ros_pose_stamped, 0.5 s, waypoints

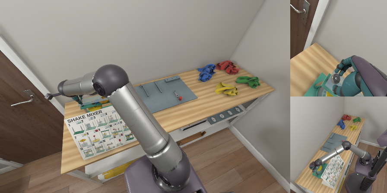R 633 343 225, -1 -1 -100, 100 7 -1, 30, tips 11 24 124, 24 69 125, 6 68 124, -10 41 57, -22 41 52. Base. Camera 15 127 833, 61 -25 -75, -37 -93 0
pose: {position: {x: 0.6331, y: 0.3433, z: 0.2250}, orientation: {x: -0.680, y: -0.733, z: 0.006, w: 0.003}}
gripper: {position: 0.0302}
thumb: {thumb_x: 0.0107, thumb_y: 0.0237, thumb_z: 0.1240}
index: {index_x: 0.0241, index_y: 0.0694, index_z: 0.1251}
middle: {middle_x: 0.0057, middle_y: 0.0685, middle_z: 0.1245}
ring: {ring_x: -0.0099, ring_y: 0.0412, ring_z: 0.0572}
little: {little_x: -0.0220, little_y: 0.0411, little_z: 0.0516}
base: {forward: 0.0000, left: 0.0000, turn_left: 0.000}

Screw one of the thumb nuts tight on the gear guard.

pose: {position: {x: 0.6335, y: 0.3425, z: 0.2258}, orientation: {x: -0.346, y: -0.938, z: 0.002, w: 0.002}}
gripper: {position: 0.0207}
thumb: {thumb_x: 0.0153, thumb_y: 0.0317, thumb_z: 0.1241}
index: {index_x: 0.0232, index_y: 0.0673, index_z: 0.1253}
middle: {middle_x: 0.0058, middle_y: 0.0656, middle_z: 0.1250}
ring: {ring_x: -0.0100, ring_y: 0.0406, ring_z: 0.0663}
little: {little_x: -0.0210, little_y: 0.0386, little_z: 0.0600}
base: {forward: -0.0001, left: -0.0002, turn_left: 0.000}
